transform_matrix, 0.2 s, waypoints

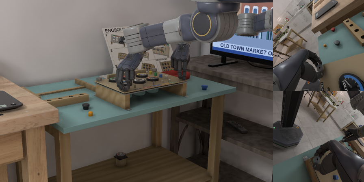R 575 -159 93, 0 1 -100, -57 82 1, 18, tips 14 28 124, 24 61 126, 6 60 125, -10 40 62, -21 39 56. L 576 160 93, 0 0 -100, 28 -96 0, 18, tips 15 -30 124, 23 -64 125, 6 -62 124, -10 -40 62, -21 -39 57. Base. Camera -641 1024 500, 77 -58 -27, -60 -80 1
right matrix: -0.822 -0.570 -0.003 0.575 -0.570 0.822 0.006 -0.159 -0.001 0.006 -1.000 0.093; gripper: 0.018; thumb: 0.014 0.028 0.124; index: 0.024 0.061 0.126; middle: 0.006 0.060 0.125; ring: -0.010 0.040 0.062; little: -0.021 0.039 0.056
left matrix: 0.959 0.284 -0.003 0.576 0.284 -0.959 0.000 0.160 -0.002 -0.001 -1.000 0.093; gripper: 0.018; thumb: 0.015 -0.030 0.124; index: 0.023 -0.064 0.125; middle: 0.006 -0.062 0.124; ring: -0.010 -0.040 0.062; little: -0.021 -0.039 0.057
base: 0.000 0.000 0.000

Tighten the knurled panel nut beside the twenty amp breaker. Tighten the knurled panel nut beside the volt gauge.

right matrix: -0.822 -0.569 -0.003 0.576 -0.569 0.822 0.004 -0.159 0.000 0.006 -1.000 0.093; gripper: 0.003; thumb: 0.016 0.045 0.119; index: 0.022 0.049 0.122; middle: 0.006 0.052 0.122; ring: -0.010 0.040 0.059; little: -0.020 0.039 0.055
left matrix: 0.959 0.284 -0.003 0.577 0.284 -0.959 0.001 0.160 -0.003 -0.002 -1.000 0.093; gripper: 0.003; thumb: 0.017 -0.048 0.118; index: 0.023 -0.057 0.123; middle: 0.006 -0.055 0.121; ring: -0.010 -0.040 0.059; little: -0.021 -0.039 0.055
